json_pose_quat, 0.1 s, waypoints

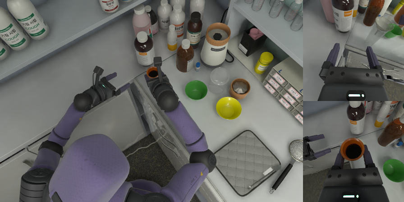R 502 -56 172, 74 45 -50, 52 -85 0, 43. L 491 82 113, 79 -49 -37, -51 -86 4, 68. Camera 76 -211 923, 39 17 -90, 21 -97 -9
{"right": {"position": [0.502, -0.056, 0.172], "rotation": [0.136, -0.834, -0.234, -0.481], "gripper": 0.043}, "left": {"position": [0.491, 0.082, 0.113], "rotation": [0.166, 0.800, -0.209, 0.538], "gripper": 0.068}}

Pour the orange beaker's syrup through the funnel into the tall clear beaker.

{"right": {"position": [0.507, -0.027, 0.181], "rotation": [0.099, -0.851, -0.167, -0.488], "gripper": 0.040}, "left": {"position": [0.491, 0.083, 0.113], "rotation": [0.166, 0.799, -0.211, 0.539]}}
